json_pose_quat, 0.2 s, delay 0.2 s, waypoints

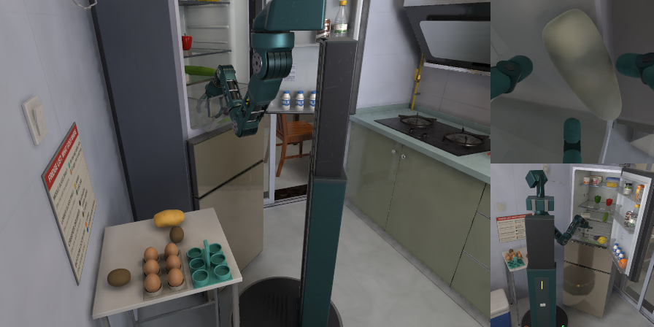R 417 -418 1123, 41 -8 -91, -30 93 -22, 81, tips 0 -48 152, 45 26 152, -41 23 152. Base. Camera 16 1031 1529, 14 -90 -42, -99 -14 -2
{"arm": {"position": [0.417, -0.418, 1.123], "rotation": [0.199, -0.174, 0.961, -0.078], "gripper": 0.081, "thumb": [0.000, -0.048, 0.152], "index": [0.045, 0.026, 0.152], "middle": [-0.041, 0.023, 0.152]}, "base": [0.000, 0.000, 0.000]}

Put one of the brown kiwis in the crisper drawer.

{"arm": {"position": [0.416, -0.408, 1.213], "rotation": [0.158, -0.197, 0.953, -0.167], "gripper": 0.086, "thumb": [0.000, -0.049, 0.152], "index": [0.044, 0.026, 0.152], "middle": [-0.042, 0.024, 0.153]}, "base": [0.000, 0.000, -0.001]}
